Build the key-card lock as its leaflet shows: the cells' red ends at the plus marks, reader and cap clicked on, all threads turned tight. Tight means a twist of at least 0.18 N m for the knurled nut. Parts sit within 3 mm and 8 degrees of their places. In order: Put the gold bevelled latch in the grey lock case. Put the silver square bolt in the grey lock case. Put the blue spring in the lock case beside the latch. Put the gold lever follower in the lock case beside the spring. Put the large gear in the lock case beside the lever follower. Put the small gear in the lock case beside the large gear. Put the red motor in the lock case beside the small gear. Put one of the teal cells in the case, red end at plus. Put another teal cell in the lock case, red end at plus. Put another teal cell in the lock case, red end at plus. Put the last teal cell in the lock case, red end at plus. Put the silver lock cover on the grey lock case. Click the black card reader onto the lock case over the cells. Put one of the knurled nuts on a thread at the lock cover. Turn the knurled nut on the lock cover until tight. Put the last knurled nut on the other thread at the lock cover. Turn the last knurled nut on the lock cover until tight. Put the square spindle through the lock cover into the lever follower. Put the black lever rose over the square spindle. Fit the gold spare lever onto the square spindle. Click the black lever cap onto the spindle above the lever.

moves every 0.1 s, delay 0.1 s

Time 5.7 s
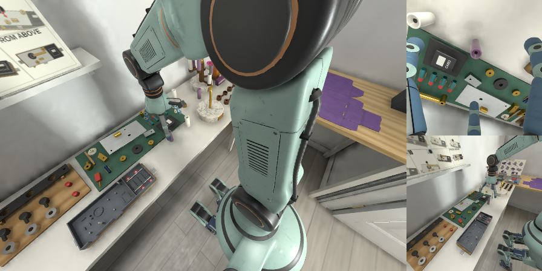C555 R460609343500600500435500424142t500418647i571541647m429541647e516509290 E451555

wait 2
R500500500
hold
R500499500e503505497
Re504509496
Re505512495
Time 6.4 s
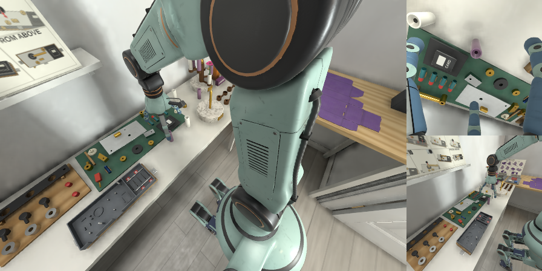C555 R460608343500600500435500424142t500418647i571541647m429541647e517509289 E451555

Re505513495
Re505515495
R500499500500500500500e505517495
Re505519495
Re505520495
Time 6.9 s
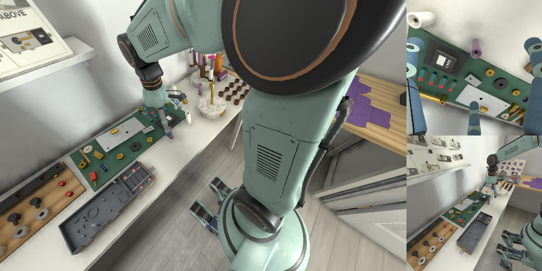C555 R462598341500600500435500424142t500418647i571541647m429541647e522508284 E451555

R500500500e504520496
Re503520496
Re503519497
R500501500e502518498
Re501516498
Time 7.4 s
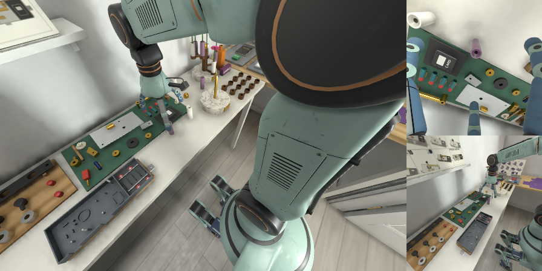C555 R465586338500600500435500424142t500418647i571541647m429541647e527507279 E451555

Re501513499
Re500510499
hold
R499501500e500504500
hold
